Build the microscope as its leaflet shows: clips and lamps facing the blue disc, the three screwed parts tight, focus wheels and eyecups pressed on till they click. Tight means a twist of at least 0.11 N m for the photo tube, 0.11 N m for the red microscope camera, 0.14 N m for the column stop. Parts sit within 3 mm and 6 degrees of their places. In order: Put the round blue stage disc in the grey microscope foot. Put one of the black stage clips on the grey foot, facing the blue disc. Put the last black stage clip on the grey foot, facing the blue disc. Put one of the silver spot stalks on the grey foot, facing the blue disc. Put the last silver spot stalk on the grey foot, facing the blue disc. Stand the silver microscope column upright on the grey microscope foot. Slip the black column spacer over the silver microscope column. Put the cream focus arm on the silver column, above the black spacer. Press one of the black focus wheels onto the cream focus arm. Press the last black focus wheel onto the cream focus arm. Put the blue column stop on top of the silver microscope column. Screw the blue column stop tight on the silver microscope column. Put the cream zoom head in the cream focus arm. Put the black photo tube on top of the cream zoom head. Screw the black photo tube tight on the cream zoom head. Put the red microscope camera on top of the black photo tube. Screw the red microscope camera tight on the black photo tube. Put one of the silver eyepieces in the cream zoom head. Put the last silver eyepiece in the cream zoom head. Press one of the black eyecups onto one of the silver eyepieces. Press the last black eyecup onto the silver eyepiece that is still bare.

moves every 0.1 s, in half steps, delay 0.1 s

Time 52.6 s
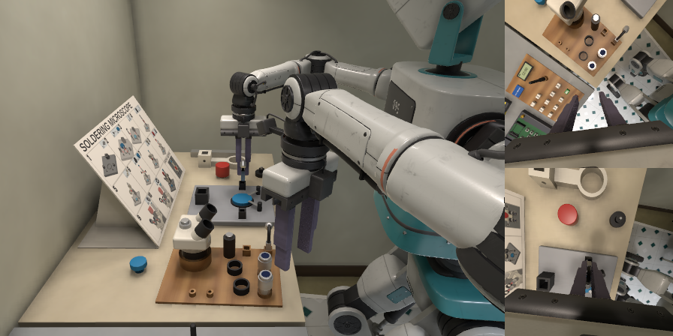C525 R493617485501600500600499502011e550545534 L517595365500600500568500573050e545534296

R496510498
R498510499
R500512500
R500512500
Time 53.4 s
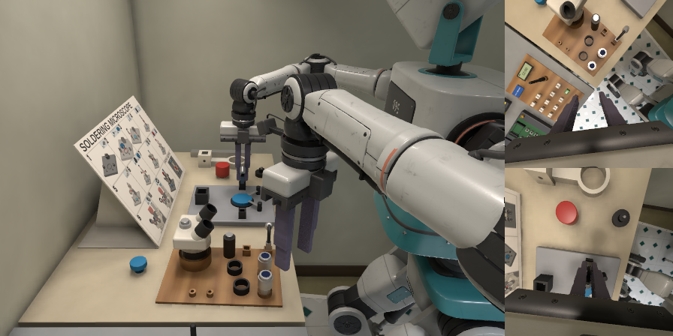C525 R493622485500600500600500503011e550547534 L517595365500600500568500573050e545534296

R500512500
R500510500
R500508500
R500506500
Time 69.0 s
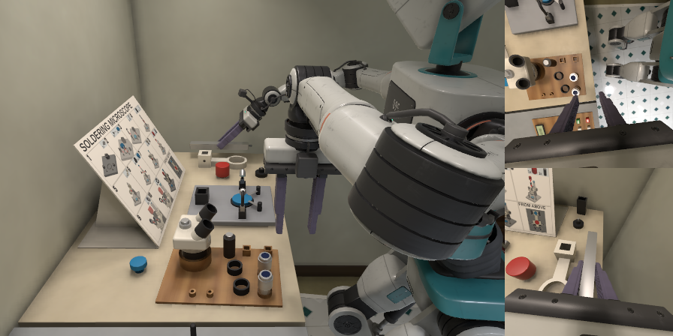C525 R469618550430572498498500600028e589553555 L520596385500600500600500504050e530531310

R495444412
R494454404501496503500
R496456405508490502500
R498462415522476501500e476488495
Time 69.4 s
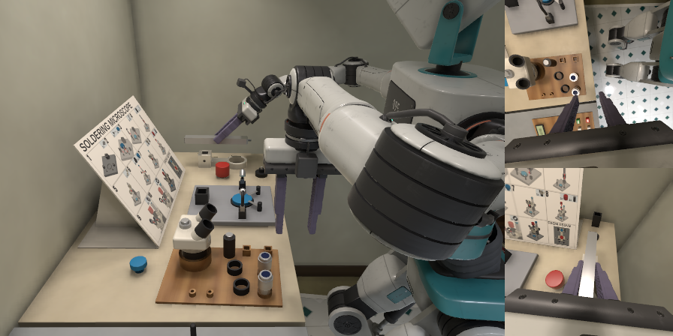C525 R468607530430571499495497600028e586551554 L520596385500600500600500504050e530531310

R496470428537462502500e474486494
R498476444543454502500e477488492
R498478453545452503500e482484492
R498480457547452504500e481486493
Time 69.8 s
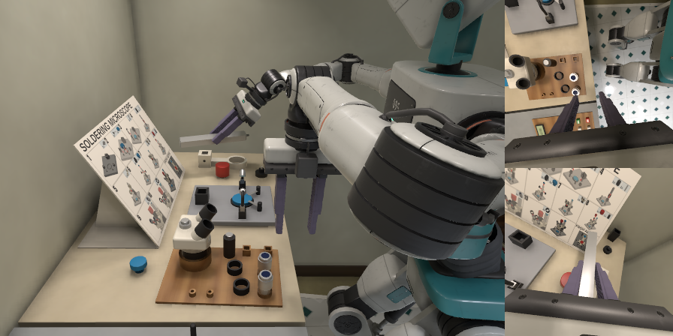C525 R467601516429571498464467587028e581547553 L520596385500600500600500503050e530531310

R499482460547454502500
R499482460546454501500
R499482460546452501500
R499482460545452503500
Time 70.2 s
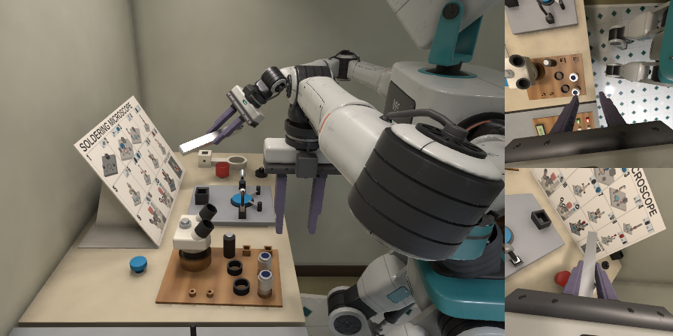C525 R467598507429571498438440551028e577545551 L520596385500600500600500503050e530531310

R499482460547454504500
R499482460547454502500
R499482460547454502500
R499482460547452502500e475472484
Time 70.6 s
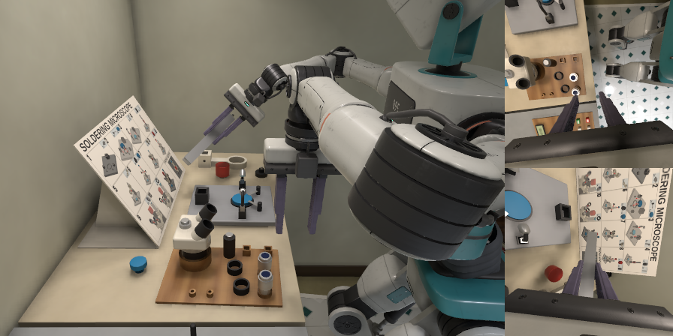C525 R467594498429571498429429502028e571542549 L520596385500600500600500504050e530531310

R499482460546452501500
R499480460545454503500
R499484460547454502500
R498482457547452502500
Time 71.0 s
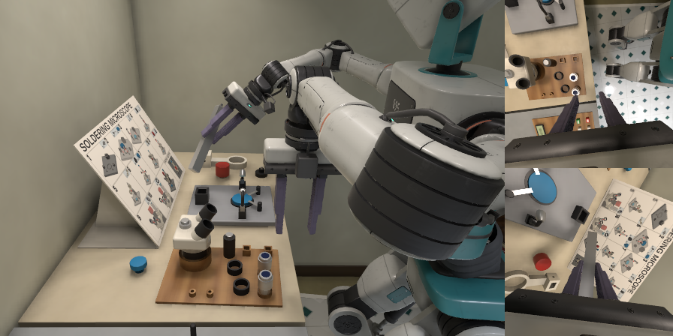C525 R466591489429571498439437452028e566536545 L520596385500600500600500503050e530531310

R499482460546452501500
R499482460546454501500
R499484460547454504500e477468474
R498482457547452504500
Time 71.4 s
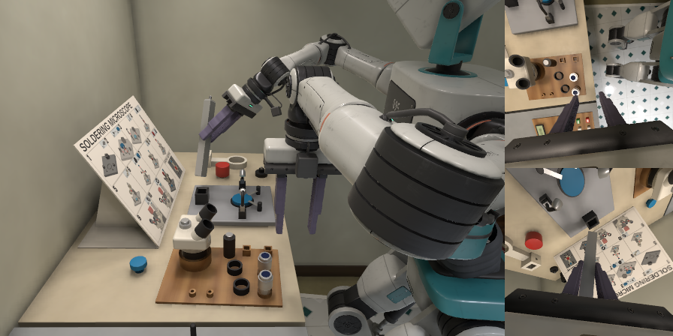C525 R466587480429571498464462415028e560530540 L520596385500600500600500503050e530531310

R499484455546454501500
R499486451543458502500
R499492446539462503500
R499508455526474501500
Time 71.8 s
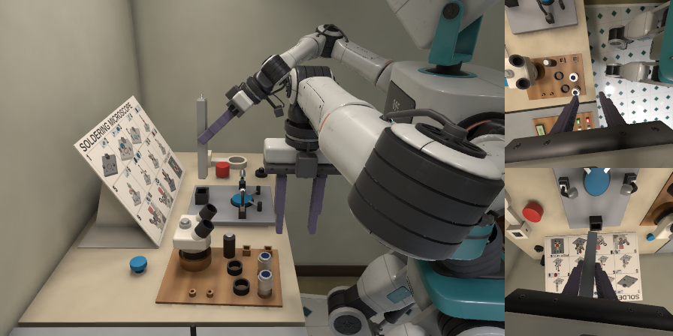C525 R465585469429571498496493400028e554524532 L520596385500600500600500504050e530531310

R499526469513486501500
R500532485505494503500
R502526496502498501500
R500514500
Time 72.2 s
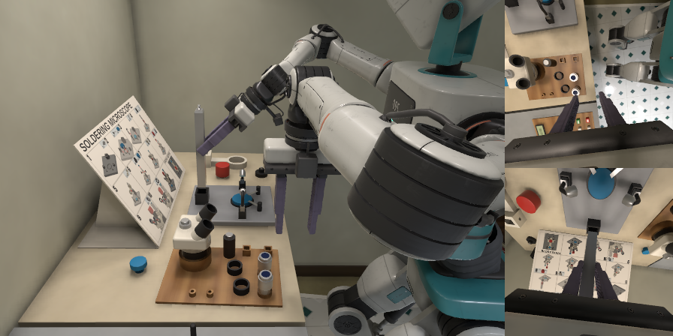C525 R465591465429570498503500400028e550525529 L520596385500600500600500503050e530531310

R500502500
hold
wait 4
R500500500
R500504500
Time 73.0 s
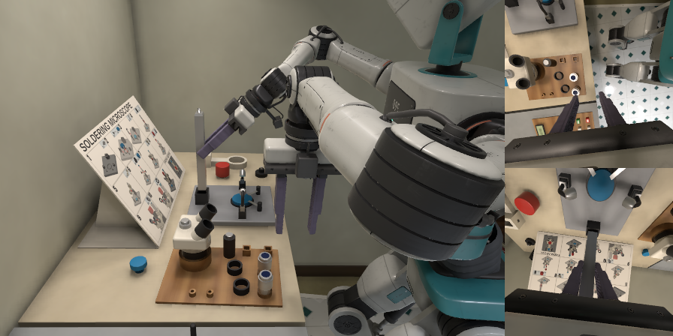C525 R465592465429571498502500400028e550526529 L520596385500600500600500504050e530531310

R498508499502500501500
R500508500
R500508500
R502510501
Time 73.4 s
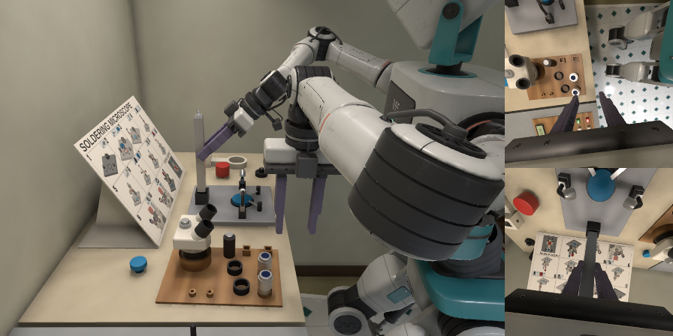C525 R465594465429570499502500400028e549527528 L520596385500600500600500504050e530531310

R503510499
R502510501
R500510500
R500508500
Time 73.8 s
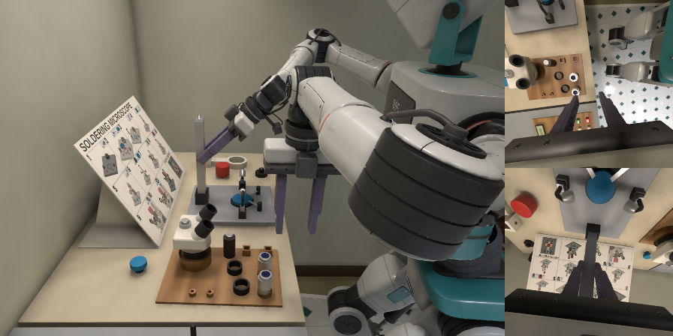C525 R465597465429570498502500400028e549528528 L520596385500600500600500504050e530531310

R502508501
R502508501
R502510501
R500510500
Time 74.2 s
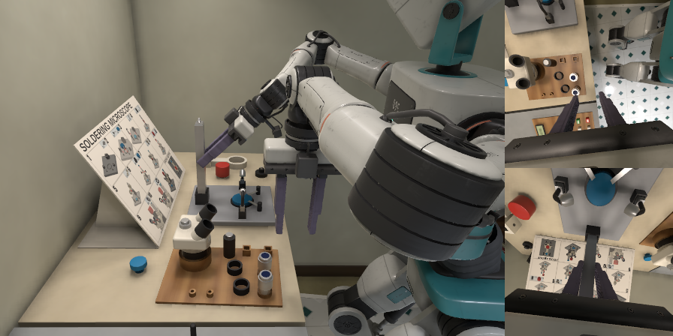C525 R465599465429570498502500400028e548530528 L520596385500600500600500504050e530531310

R500508500
R500508500e497498496
R502508501e497498496
R502508501
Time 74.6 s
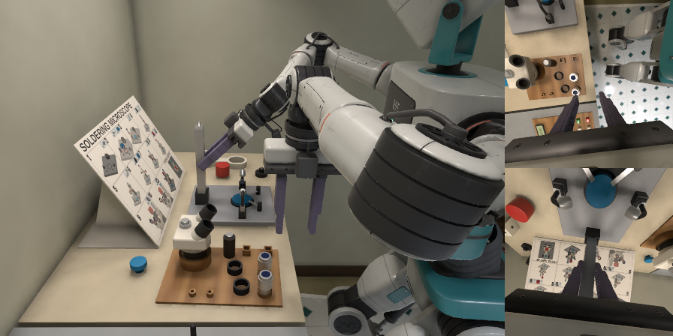C525 R465602465429570498502500400028e548530528 L520596385500600500600500504050e530531310

R502508501
hold
hold
R500504500501500498515
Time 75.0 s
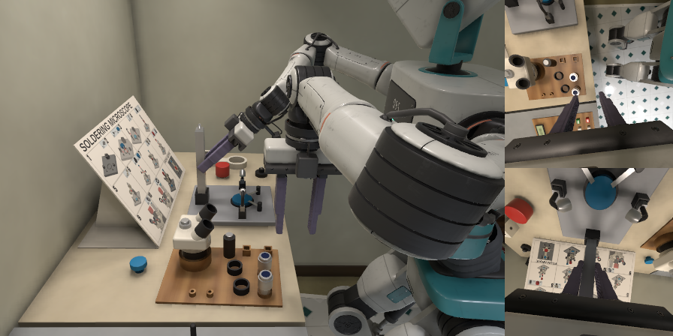C525 R465602465429570498502500400028e547531528 L520596385500600500600500503050e530531310

R500504500501500498510
hold
hold
hold
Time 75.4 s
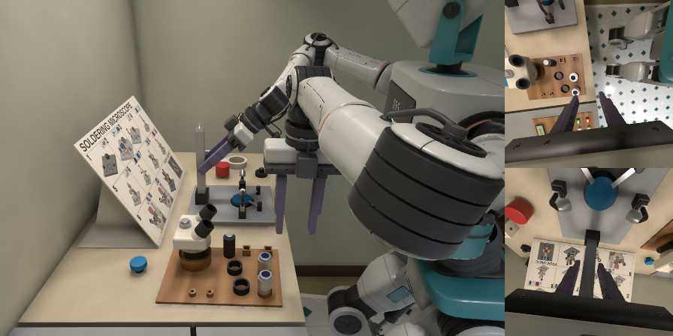C525 R465603465429571498502500400038e547531528 L520596385500600500600500503050e530531310

hold
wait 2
R520480500
R543460502498502499500
R567454507491510487500
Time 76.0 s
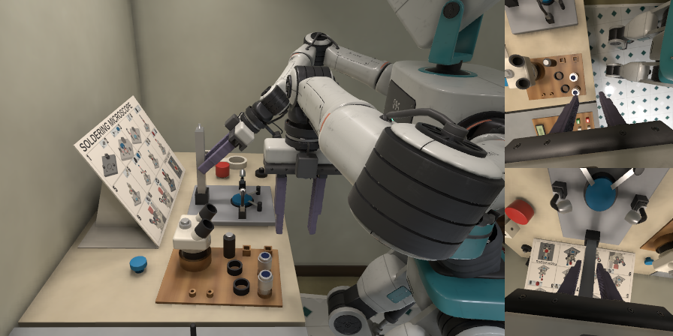C525 R468600465429571498502500400038e550528530 L520596385500600500600500503050e530531310

R583460510482520472512
R594478517477534459500
R596496521476544447500
R595508523476548442500e516486508
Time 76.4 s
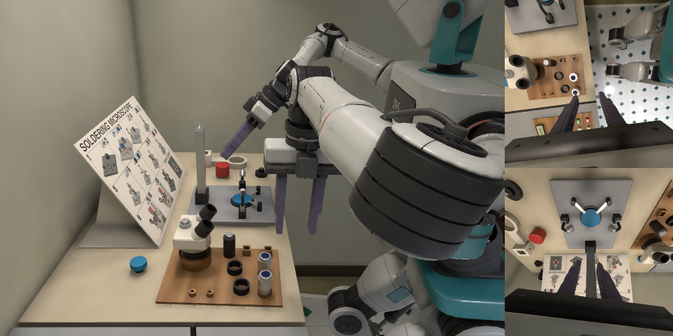C525 R487593468447585500481488403049e557523534 L520596385500600500600500503050e530531310

R595512524480550444500e513490506
R588510524488548450500
R578506521493542455500
R567504518496532465500
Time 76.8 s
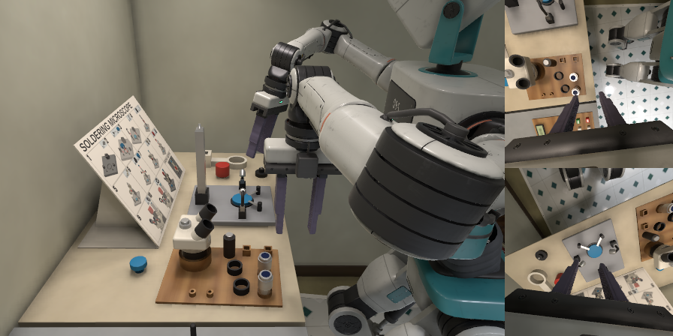C525 R506595473483599500444491418050e559522536 L520596385500600500600500504050e530531310

R556502513498522475500
R542498509500514487500
R528498506501506494500
R514500504
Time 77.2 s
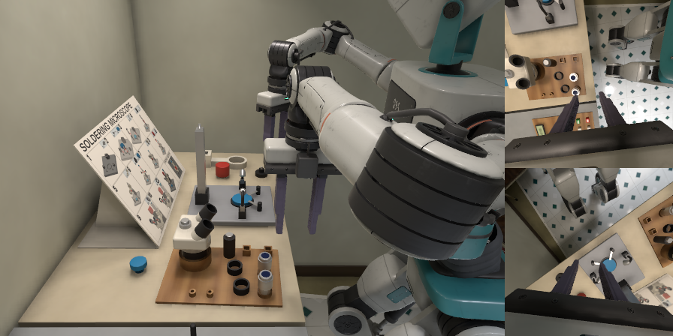C525 R517595476499600500431499428050e561522537 L520596385500600500600500503050e530531310

R504500502
hold
hold
hold
B500500494
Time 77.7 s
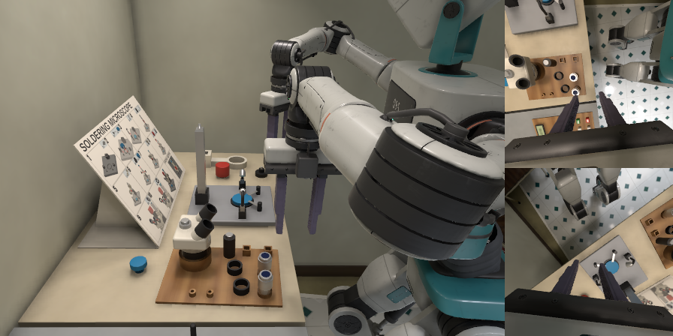C525 R519595476500600500431500428050e561522538 L520596385500600500600500504050e530531310

B500500482
B500500470
R501500503 L501500503 B500500459
B500500448
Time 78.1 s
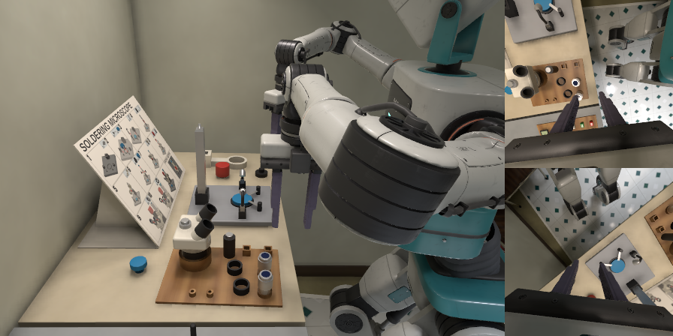C525 R524595484500600501425500434050e572522541 L518596393500600501600500495050e521531317

B500500440
L499500502500502500500 B500500433
B500500429
R502500501 B500500426
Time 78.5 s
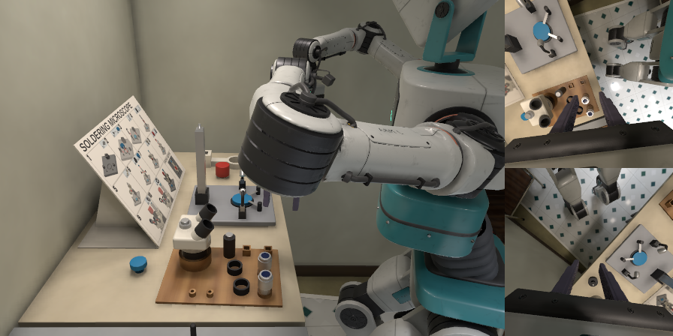C525 R539595499500600500413500450050e598522546 L515596412500600500597500474050e502531338

R502500501500502500500 B501500426
B501500427
B500500431
B500500436
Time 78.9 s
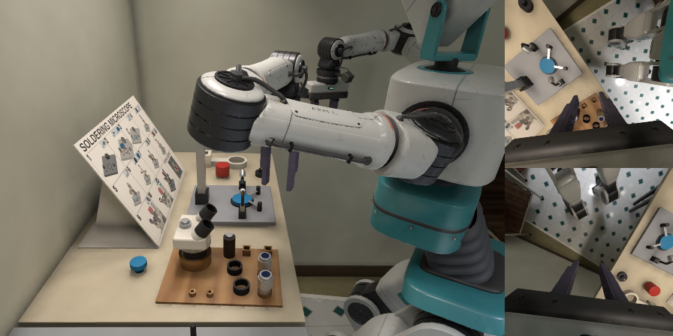C525 R559595513500600500404500472050e627522545 L516596433500600500588500453050e487531364

B500500444
B500500453
R498500499 B500500464
R498500499 B500500476
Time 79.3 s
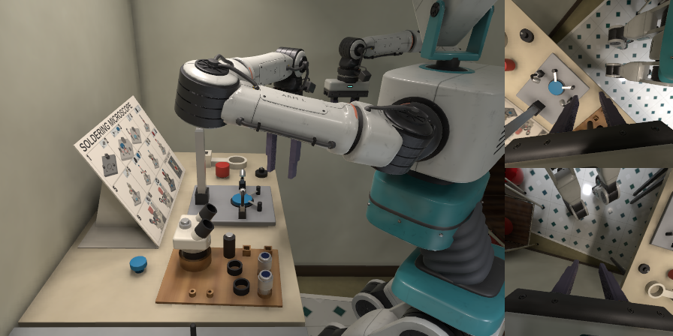C525 R574595519500600500401500486050e646522541 L519596447500600500580500440050e480531382

L499500497 B500500488
R498500499500498500500 L499500497500498500500 B502500501
B509500515
B518500530
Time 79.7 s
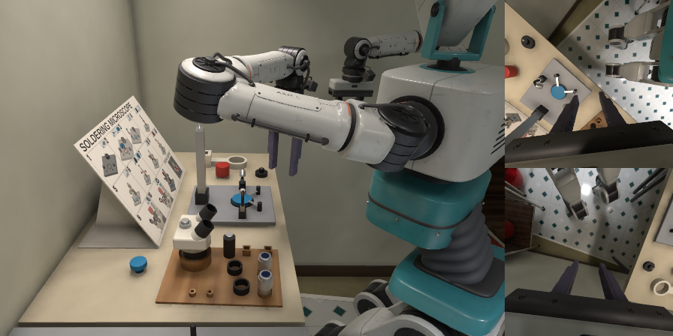C525 R573595520499600501401499486050e645522542 L518596448500600500581500441050e479531384

R495502502 L497502501 B526501543
B532502554
L499500497 B537502563
B540502568
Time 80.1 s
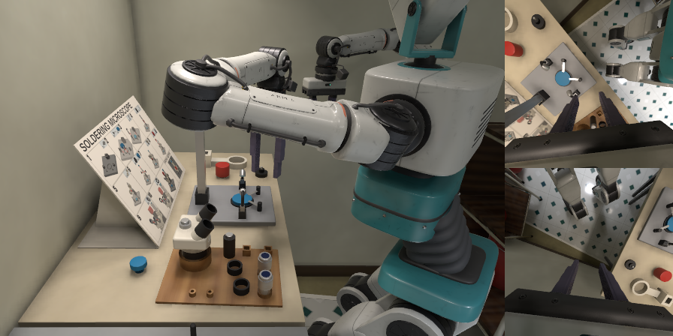C525 R547595523500600500405500470050e614522556 L504596442500600500589500455050e476531372

B541503570
B540503570
B538503566
B534502558
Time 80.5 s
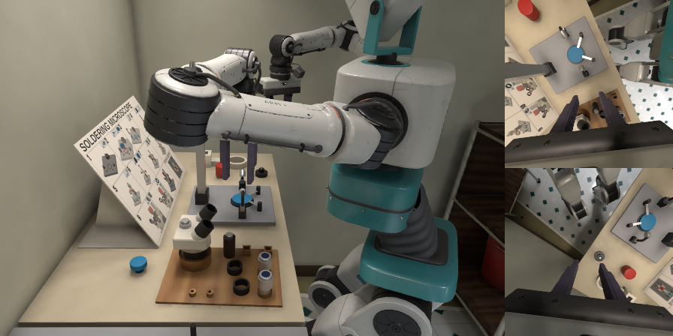C525 R512595519500600500413500450050e571522566 L488596431500600500597500475050e476531357

L500500500 B528501548
B520501536
B512500522
hold
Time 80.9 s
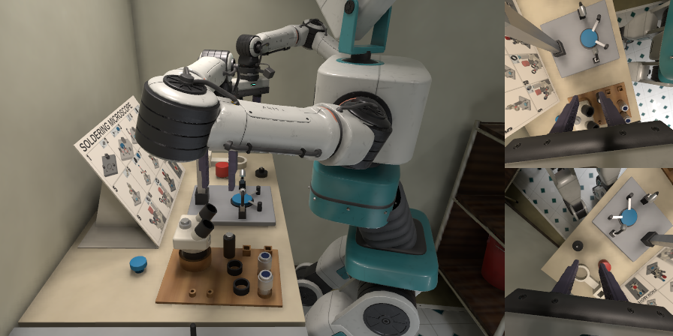C525 R494595514500600500420500441050e547522567 L480596424500600500599500486050e477531349

R504500502 L501500503
hold
L500500500
hold
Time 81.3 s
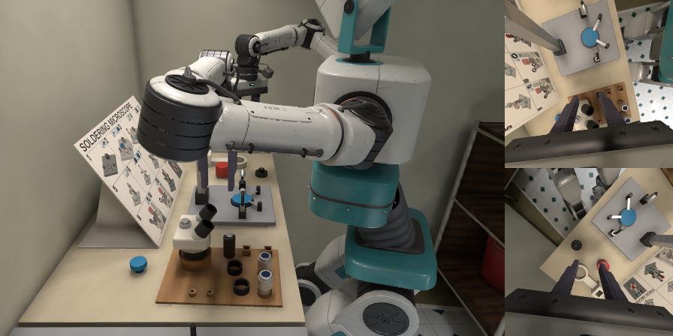C525 R494595514500600500420500441050e547522567 L480596424500600500599500486050e477531349

hold
R497500505500502500540 L499496497
R482506525499506502540 L494482480
R464512549499516506540 L486464460
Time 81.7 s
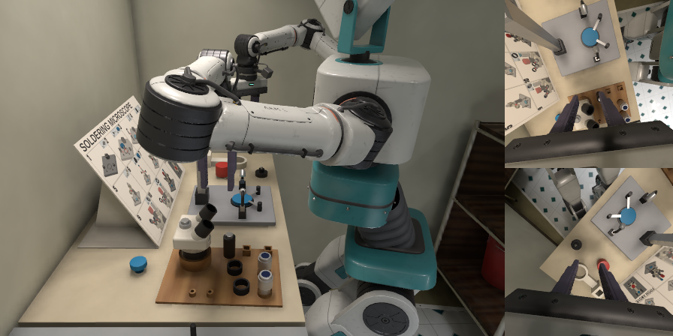C525 R493596517499600500418499442051e548523568 L480594422500600500599500486050e478531347

R445514567499540513540 L481450447
R430516575495564520531 L481442442
R424516573493576525500e524516515 L483450446
R422512563489578528500e519512511 L485460456
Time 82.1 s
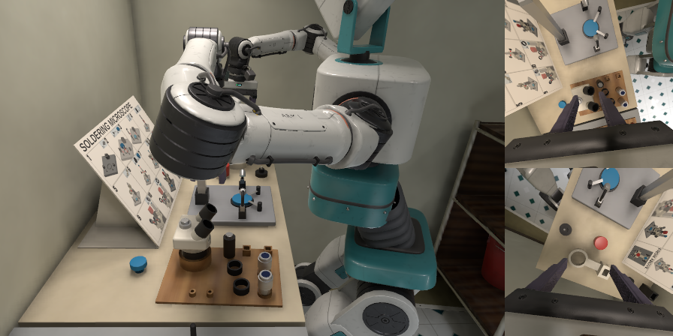C525 R478599532485599500403486482104e552527571 L476583410500600501599500486050e485531337

R418510552483578527500e510512507 L488470468
R414510546478578527500 L492480479
R411510540476578528500 L496490489
R406508531471578528500
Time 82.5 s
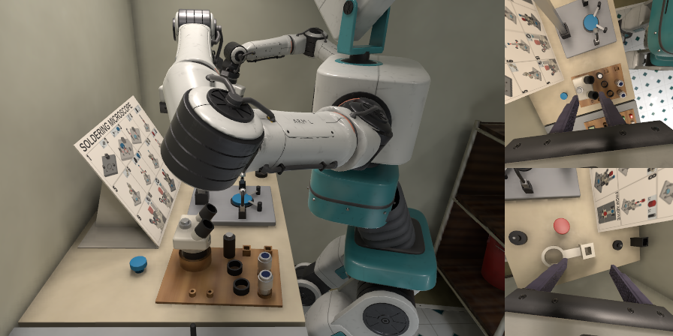C525 R460602543466594499415469543104e552531572 L474578405500600501599500486050e488531334

R404508521467574529500
R404510512465572528500
R402512503460570528500e462520487
R401514495456568528500e457520482
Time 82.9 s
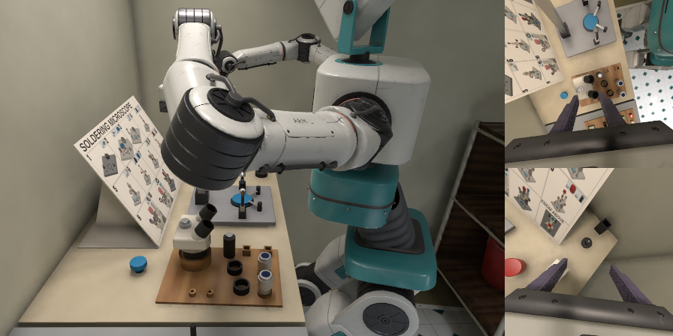C525 R438604547447585500459475588104e545535570 L474578405500600500599500486050e488531334

R403518490457560526500
R407522485463548522500
R421524485474532517500
R436526486487518509500
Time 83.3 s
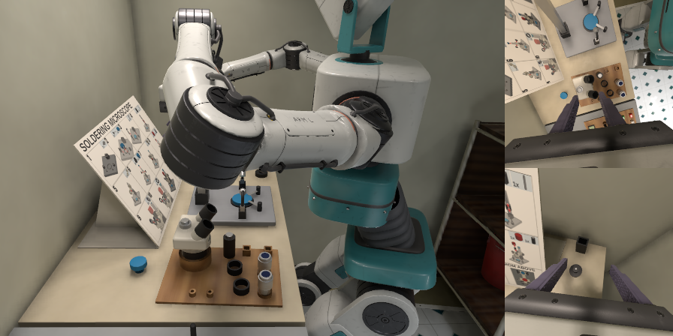C525 R419609545435576500496497600104e534542564 L474578405500600500599500486050e488531334

R454524490493506506500
R470522493
R486514498
hold
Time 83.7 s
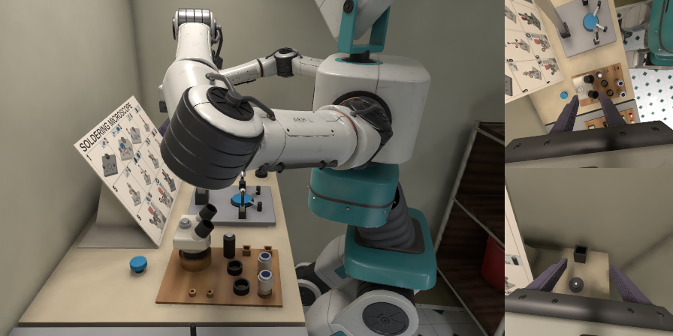C525 R412614544433575499499500600104e528546560 L474578405500600500599500486050e488531334

hold
hold
hold
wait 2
R485516500500502500500
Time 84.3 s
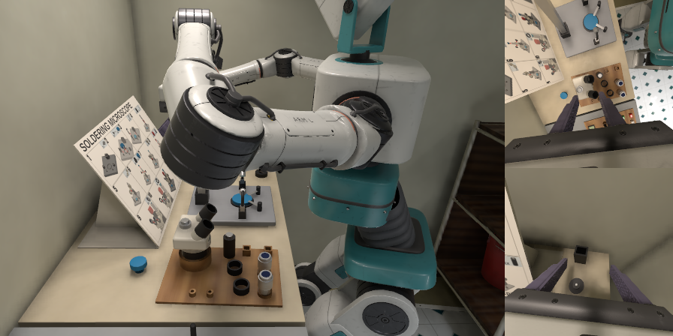C525 R412614544433574499499500600104e528546560 L474578405500600500599500486050e488531334

R470534499500504500500
R461546497
R460546501500502500500
R462544502502504501500
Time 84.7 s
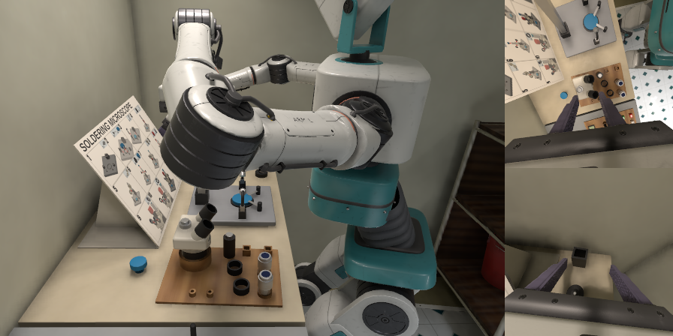C525 R404623544433575500501500600104e521553553 L474578405500600500599500486050e488531334

R464540501502504501500
R471532500
R480524500500502500500
R488512501
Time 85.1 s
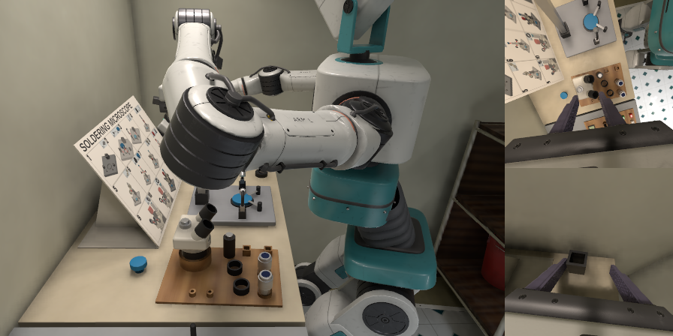C525 R398630544434575502503500600104e515560544 L474578405500600500599500486050e488531334

R496504500
hold
R500500500502500501460
R499500502500500500460
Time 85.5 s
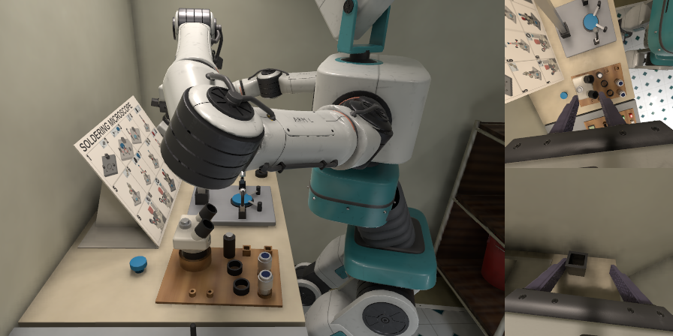C525 R397631544433575503503500600104e515560543 L474578405500600500599500486050e488531334

R499500502500500500460
R500500500500500500460
R500500500500500500460
R500500500500500500460
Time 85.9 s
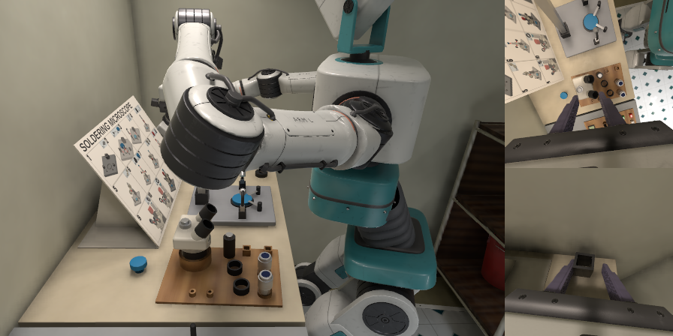C525 R397631544433575502503500600064e515560542 L474578405500600500599500486050e488531334

R500500500500500500460
R500500500500500500460
R500500500500500500490
R500500500500500500490
R500500500500500500490
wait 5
R505470503
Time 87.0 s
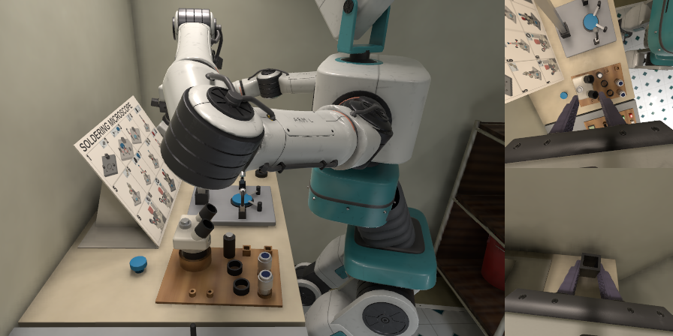C525 R397631544433575502503500600038e515560542 L474578405500600500599500486050e488531334

R515438505
R537410511
R558398514e557422573 Le500502500
R573394514e571418571
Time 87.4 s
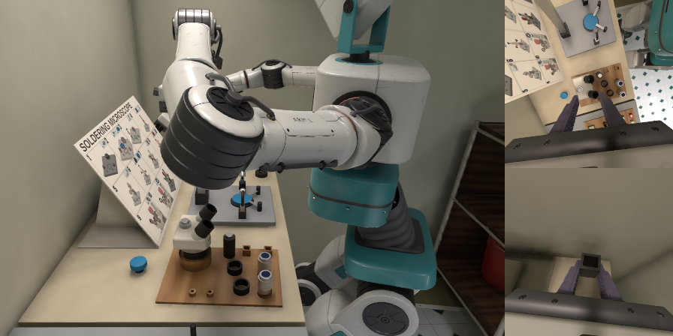C525 R403616546433574503504499600038e523547555 L474578405500600500599500486050e488531334

R583396506498498499500
R591400494499496497500
R594406482
R597414468
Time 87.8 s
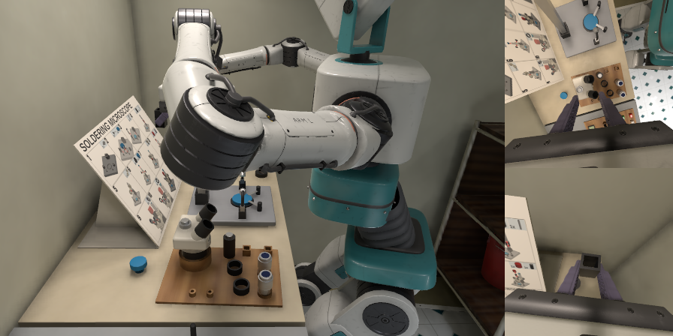C525 R422593546433574502502499600038e541533567 L474578405500600500599500486050e488531334

R600424452499498497500
R599436436
R594444422499496497500e545466508
R590454412
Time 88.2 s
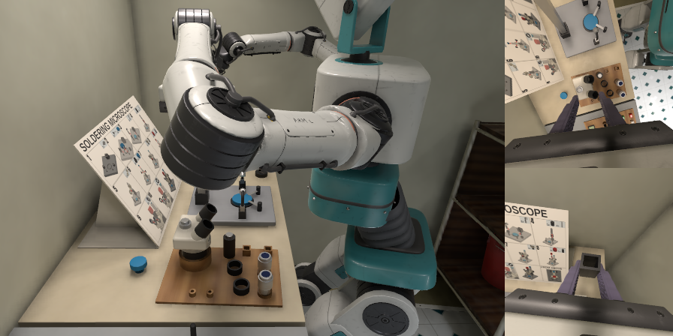C525 R443577534433574501501500600038e554526572 L474578405500600500599500486050e488531334

R587462404
R578466395501498498500
R570470387e480452473
R559474379e459442456
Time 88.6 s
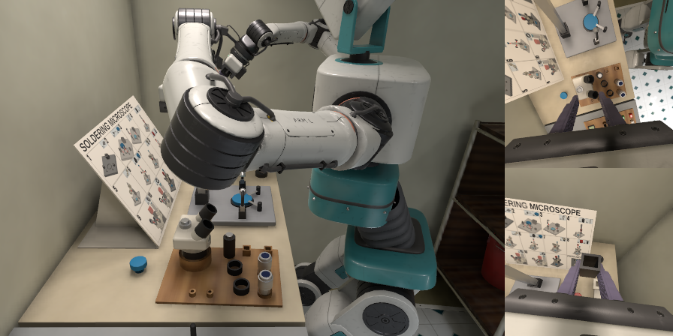C525 R461568513433574500500499600038e554518569 L474578405500600500599500486050e488531334

R544476373498496499500e445438439
R523478371e434438425
R504482378e429446412
R486490392e433462411
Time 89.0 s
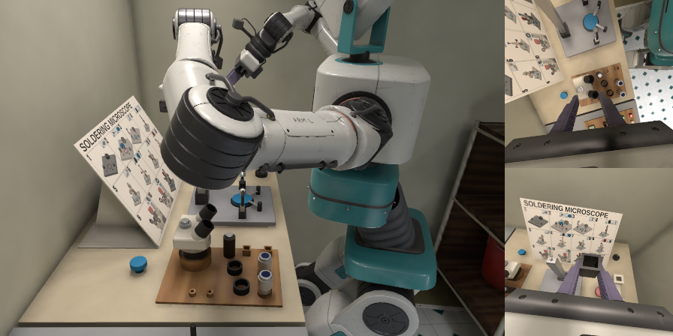C525 R469563485433574499499500600038e540504552 L474578405500600500599500486050e488531334

R474498409500498500500e442478420
R473510430e454492439
R476524451e463502456
R485530475
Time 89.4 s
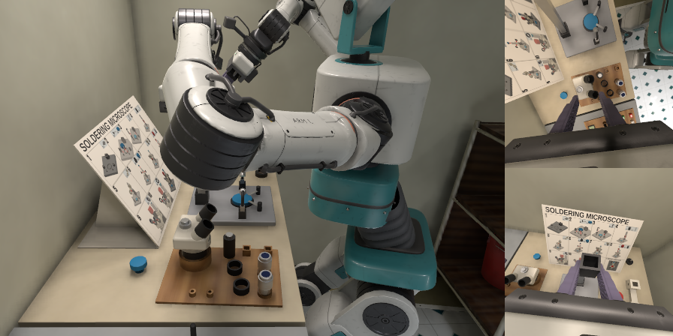C525 R464564467434575499498499600038e529502537 L474578405500600500599500486050e488531334

R494528493 L500500500
R500518500
hold
hold
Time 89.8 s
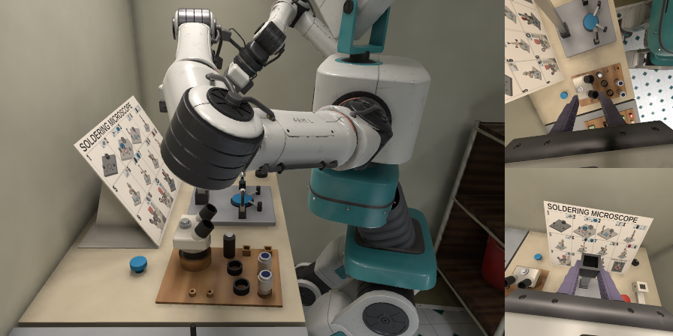C525 R463569465433574499498500600038e527503536 L474578405500600500599500486050e488531334

hold
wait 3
R500502500
R499506502499500497500
R499510502
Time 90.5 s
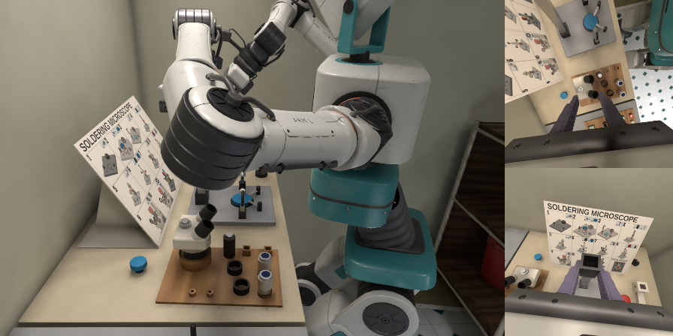C525 R463569465434575499498500600038e527504537 L474578405500600500599500486050e488531334

R499510502
R500512500
R501512498
R501512498
